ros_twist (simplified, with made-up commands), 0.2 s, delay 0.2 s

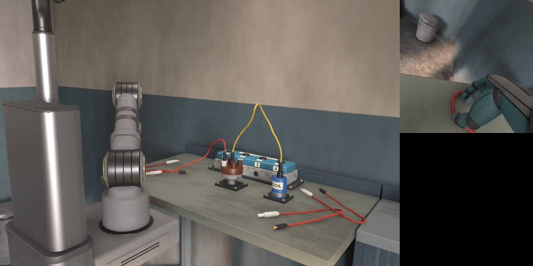R 404 422 15, -12 -8 -99, 64 76 -14, 30, tips 13 18 104, 18 60 106, 4 61 105. Base. Camera -480 -706 463, 76 62 -19, 64 -77 1

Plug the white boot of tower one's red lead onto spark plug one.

twist: {linear: {x: 0.000, y: 0.000, z: 0.000}, angular: {x: 0.00, y: 0.00, z: 0.00}}
gripper: {position: 0.031}
thumb: {thumb_x: 0.000, thumb_y: 0.000, thumb_z: 0.000}
index: {index_x: 0.000, index_y: 0.000, index_z: 0.000}
middle: {middle_x: -0.006, middle_y: 0.003, middle_z: 0.000}
cmd_vel: {linear: {x: 0.000, y: 0.000}, angular: {z: 0.00}}
